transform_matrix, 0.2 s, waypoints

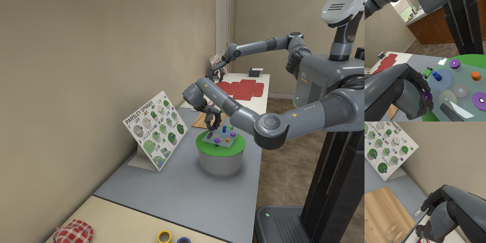R 471 -522 256, 0 1 -100, 100 -1 0, 31, tips 17 23 123, 26 70 125, 6 70 125, -13 40 66. L 523 -28 172, 0 1 -100, 74 67 0, 16, tips 17 -30 123, 25 -62 124, 6 -63 124, -13 -42 57. Base. Camera 565 820 662, 11 -88 -47, -99 -8 -7
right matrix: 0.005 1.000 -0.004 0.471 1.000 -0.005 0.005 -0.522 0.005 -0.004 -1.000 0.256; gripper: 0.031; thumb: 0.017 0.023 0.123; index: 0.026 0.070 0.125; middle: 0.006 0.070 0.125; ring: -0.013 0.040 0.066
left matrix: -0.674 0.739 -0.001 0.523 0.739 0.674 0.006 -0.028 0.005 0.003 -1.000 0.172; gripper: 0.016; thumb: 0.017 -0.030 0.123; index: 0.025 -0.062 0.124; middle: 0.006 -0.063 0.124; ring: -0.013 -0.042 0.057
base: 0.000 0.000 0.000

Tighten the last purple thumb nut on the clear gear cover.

right matrix: 0.005 1.000 -0.003 0.471 1.000 -0.005 0.007 -0.523 0.007 -0.003 -1.000 0.256; gripper: 0.030; middle: 0.006 0.070 0.124
left matrix: -0.437 0.900 -0.003 0.522 0.900 0.437 0.014 -0.028 0.014 0.004 -1.000 0.173; gripper: 0.001; thumb: 0.018 -0.044 0.119; index: 0.025 -0.056 0.122; middle: 0.006 -0.057 0.122; ring: -0.013 -0.043 0.057
